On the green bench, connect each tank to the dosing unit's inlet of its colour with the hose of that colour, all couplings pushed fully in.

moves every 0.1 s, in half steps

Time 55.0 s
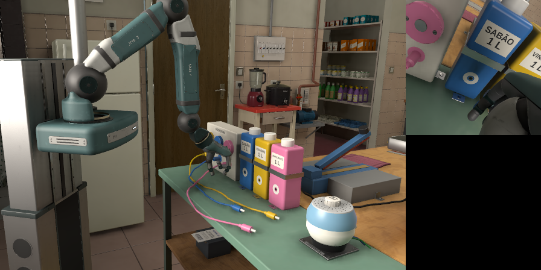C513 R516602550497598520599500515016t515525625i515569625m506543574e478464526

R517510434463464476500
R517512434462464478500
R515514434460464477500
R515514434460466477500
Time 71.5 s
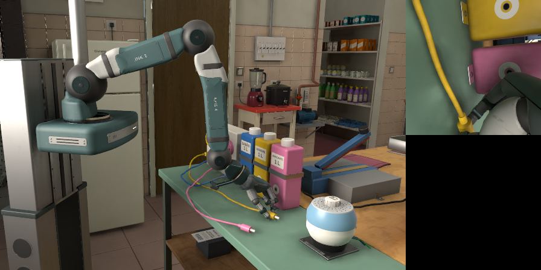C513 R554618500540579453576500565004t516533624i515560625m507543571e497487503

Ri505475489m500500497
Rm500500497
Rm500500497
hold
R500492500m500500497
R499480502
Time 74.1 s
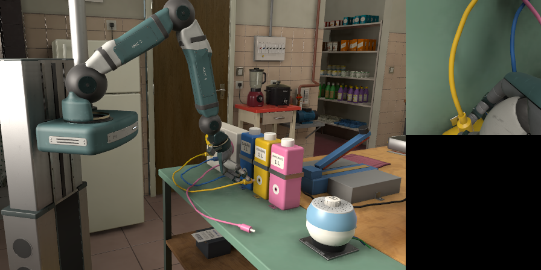C513 R539604536580554474472572563004t516533624i516560625m506545563e483469525

R508502503494492501500
hold
hold
hold
R504500501
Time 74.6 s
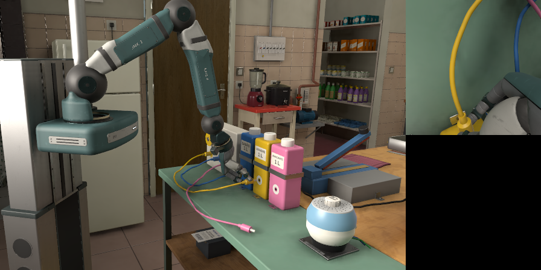C513 R540604537580554476469573561004t516533624i516560625m506545563e483470525

R506502502500502503500
R508502503499502504500
R508500503
R508500503
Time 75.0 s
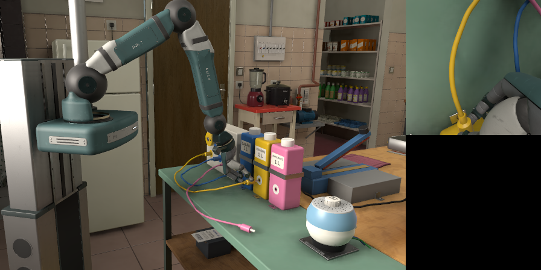C513 R542605537579556475468573561004t516533624i516560625m506545563e483470526

R508500503
R509500504
R509500504
R509500504
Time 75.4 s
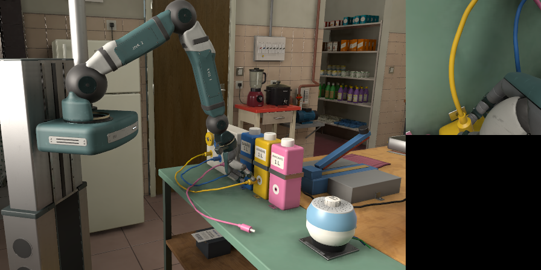C513 R543605538579556475468573561004t516533624i516560625m506545563e484471526

R507500505
R507498505
R509500504
R508500503
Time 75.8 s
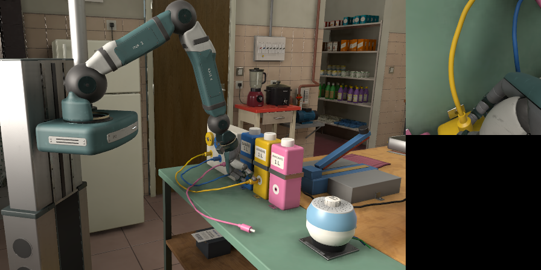C513 R545605539579556475468573561004t517533624i516560625m506545563e484471526

hold
hold
hold
R508498503
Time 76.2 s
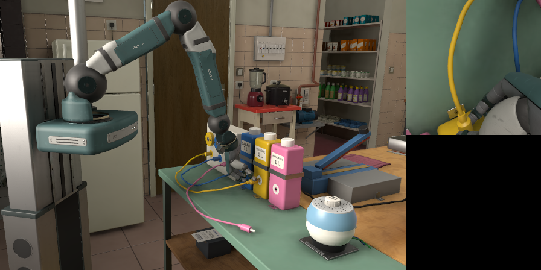C513 R545605539579556475468573561004t517533624i516560625m506545563e484471526

R514496505
R517496504
R515496503
R517494504
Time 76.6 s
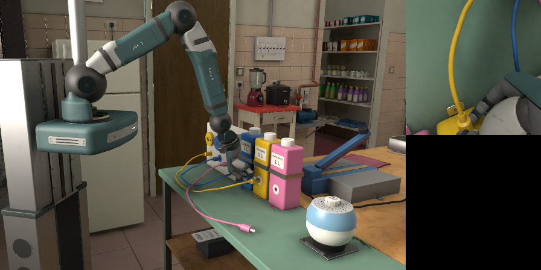C513 R546604539579556475467573561004t517534624i516560625m506545563e484471526

R521494505t500525490
R519496504501502498500
hold
hold
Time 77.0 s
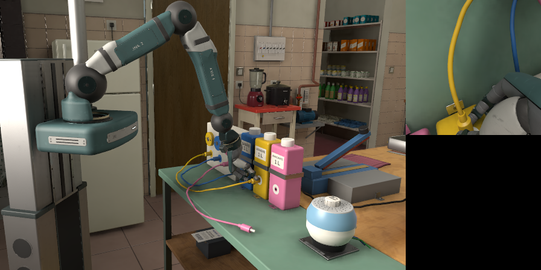C513 R547604540578557474467572561004t517534624i515561625m506545563e484472526

hold
R509496501
R503496502
R500496500
R497498500501498498500
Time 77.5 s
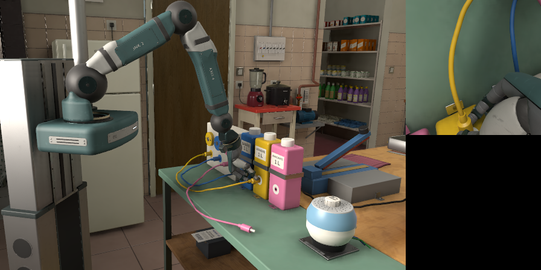C513 R547604540578556474468572561004t516534624i515561625m506545563e484471526

R496498499
hold
R496498499500500500500
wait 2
R498498499t500513496i503486496
Rt500501500i500499500
R497496500t500498500i500502500
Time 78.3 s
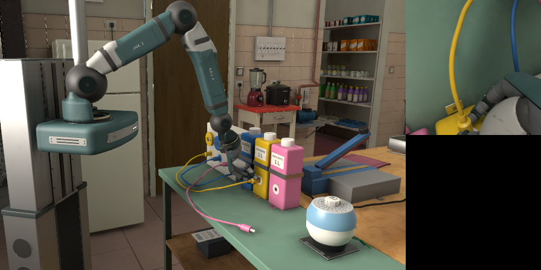C513 R546604540579556475468573561005t516533624i516561626m506545563e484471526

R499496502t500496500i499504500
R499496502t500493499i500506499m500500502
R494494501t499493500i499506500m500497504
R487492501500498500500t499496500i500503500m500499507
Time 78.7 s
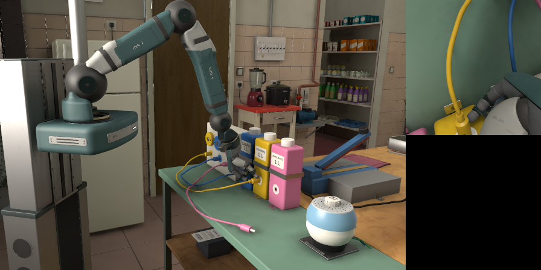C513 R546603540579556475468572561014t516527624i515568625m506544565e483470526

R478486499m500500506
R465470497500498500500m500502505
R451456492503500500500m500501504
R454460475510514497500m500500502
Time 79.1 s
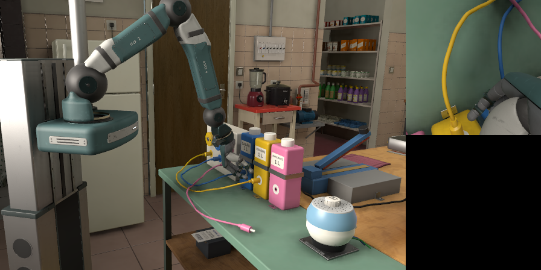C513 R539598540579556476467572561016t515525624i515569626m506544571e478464525

R465478453516532494500m500500502
R481498437521544495500m500500502
R491510433523548495500
R495516435525548493500
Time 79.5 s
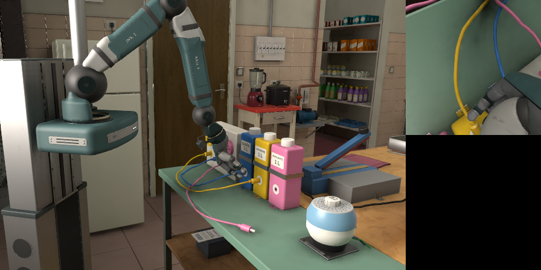C513 R534596529573557463489564576016t515525624i515569626m506544574e477461520

R495516435526548491500
R497514434526548491500
R499514433526548491500
R496514433526548491500
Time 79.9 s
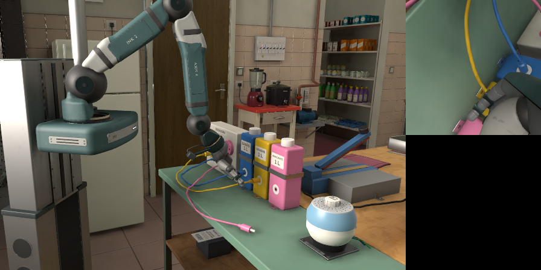C513 R532599515562562451520548585016t515525624i515569626m506544574e482464514

R496512433527546490500
R496514433527546490500
R497516432528546488500
R497518432526546487500
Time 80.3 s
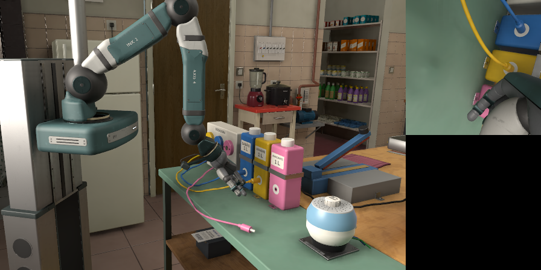C513 R531603502549568445551529581016t515525624i515569626m506544574e486468506

R496518433526544487500
R495520438525540486500
R497518446522536486500
R498514454518528488500
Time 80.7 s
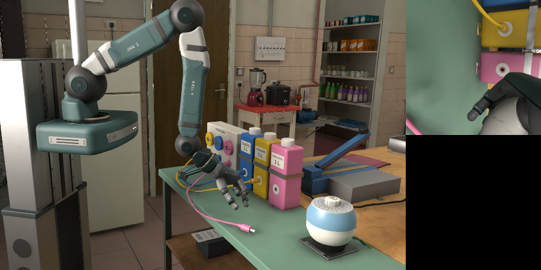C513 R530607490539574445575509566016t515525624i515569626m506544574e490474497

R497512463515524493500
R497510473511516495500
R498506482506510495500
R500502490502506497500
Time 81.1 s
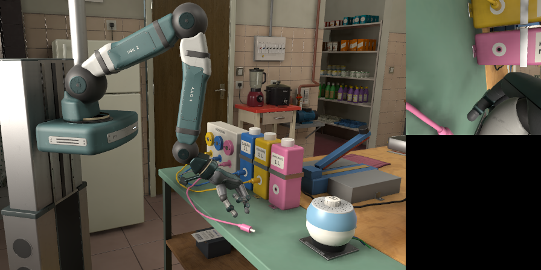C513 R529609484536577447582501557016t515525624i515569626m506544574e492478493

hold
R498500499500500500500
R500500500
hold
R502506497
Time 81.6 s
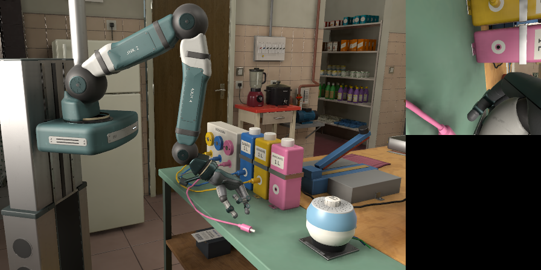C513 R529609483536577447583500555016t515525624i515569626m506544574e492478492

R506510492500502500500
R508516489
R510520485500504500500
R509524487
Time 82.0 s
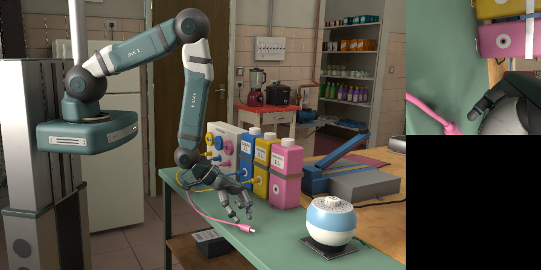C513 R531612481535577446584500554016t515525624i515569626m506544574e494481491

R508522489500502500500
R507520490500502500500
R505518493
R503512495
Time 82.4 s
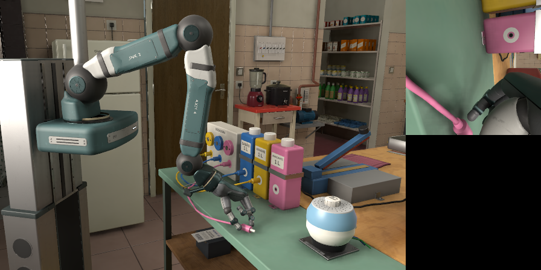C513 R532617479534577446585500553016t515525624i515569626m506544574e495485490

R500508497
R501504498
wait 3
R500500500
hold
R500502500
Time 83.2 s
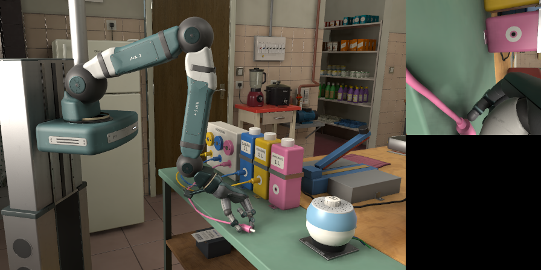C513 R532618479534577445585500553016t515525624i515569626m506544574e496487489

hold
hold
hold
Rt500505500i500495500
R498498499
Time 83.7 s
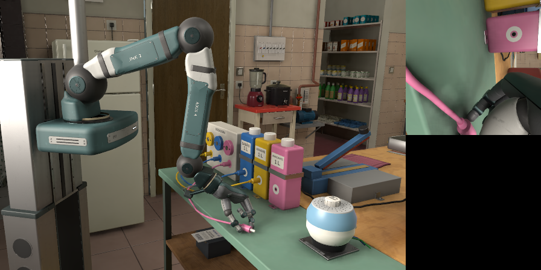C513 R532618479534577445585500553013t515527624i516567626m506544574e496487489

Ri500495500
Rt500504500i500494500
Ri500494500
Rt500499500i500498500
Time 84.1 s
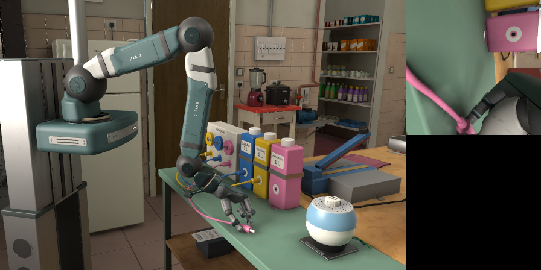C513 R532618479534577445585500553008t516530625i515562626m506544574e496487489

Rt500509497i501490496m500500499
Rt501520493i503481492m500500497
Rt503527489i505475488
Ri505476490m500500497
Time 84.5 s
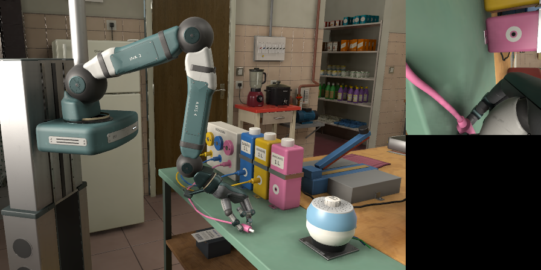C513 R532618479534577445585500553005t516532624i516560625m506544572e496487489

Rm500500497
Rm500500497
Rt502524491i505475489m500500497
hold
